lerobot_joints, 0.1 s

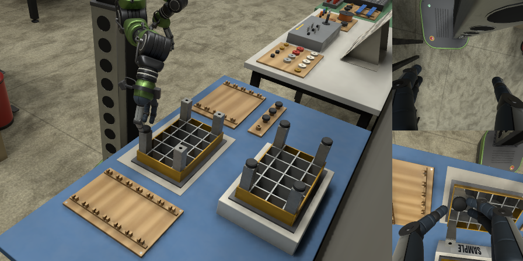R joints 48 -14 118 -23 -72 -144, 280 -504 158, 0 1 -100, -11 99 1, 35, tips 0 -27 145, 12 24 147, -12 26 147. L joints 3 -62 122 -4 -106 -5, -49 223 78, -10 0 -99, -99 5 10, 126, tips 0 75 145, 12 -74 147, -12 -74 147. Torso joints 788. Base. Camera 719 -1307 822, -26 76 -60, 92 39 9
{"right_j1.pos": 48.3, "right_j2.pos": -14.0, "right_j3.pos": 118.4, "right_j4.pos": -22.6, "right_j5.pos": -71.7, "right_j6.pos": -143.8, "right_grip.pos": 27, "right_thumb_x.pos": 0.0, "right_thumb_y.pos": -27.0, "right_thumb_z.pos": 144.6, "right_index_x.pos": 11.5, "right_index_y.pos": 23.9, "right_index_z.pos": 146.8, "right_middle_x.pos": -11.5, "right_middle_y.pos": 25.5, "right_middle_z.pos": 146.7, "left_j1.pos": 2.6, "left_j2.pos": -61.9, "left_j3.pos": 121.8, "left_j4.pos": -4.1, "left_j5.pos": -105.7, "left_j6.pos": -5.2, "left_grip.pos": 100, "left_thumb_x.pos": 0.0, "left_thumb_y.pos": 75.2, "left_thumb_z.pos": 145.4, "left_index_x.pos": 11.5, "left_index_y.pos": -74.1, "left_index_z.pos": 146.5, "left_middle_x.pos": -11.5, "left_middle_y.pos": -74.1, "left_middle_z.pos": 146.5, "t1.pos": 787.7, "forward.pos": 0.0, "left.pos": 0.0, "turn_left.pos": 0.0}

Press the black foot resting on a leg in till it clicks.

{"right_j1.pos": 48.2, "right_j2.pos": -14.1, "right_j3.pos": 118.6, "right_j4.pos": -22.8, "right_j5.pos": -71.6, "right_j6.pos": -143.8, "right_grip.pos": 30, "right_thumb_x.pos": 0.0, "right_thumb_y.pos": -27.5, "right_thumb_z.pos": 145.5, "right_index_x.pos": 11.5, "right_index_y.pos": 27.5, "right_index_z.pos": 146.7, "right_middle_x.pos": -11.5, "right_middle_y.pos": 26.5, "right_middle_z.pos": 146.6, "left_j1.pos": 2.6, "left_j2.pos": -61.9, "left_j3.pos": 121.8, "left_j4.pos": -4.1, "left_j5.pos": -105.7, "left_j6.pos": -5.3, "left_grip.pos": 100, "left_thumb_x.pos": 0.0, "left_thumb_y.pos": 75.2, "left_thumb_z.pos": 145.4, "left_index_x.pos": 11.5, "left_index_y.pos": -74.1, "left_index_z.pos": 146.5, "left_middle_x.pos": -11.5, "left_middle_y.pos": -74.1, "left_middle_z.pos": 146.5, "t1.pos": 787.7, "forward.pos": 0.1, "left.pos": -0.1, "turn_left.pos": 0.0}
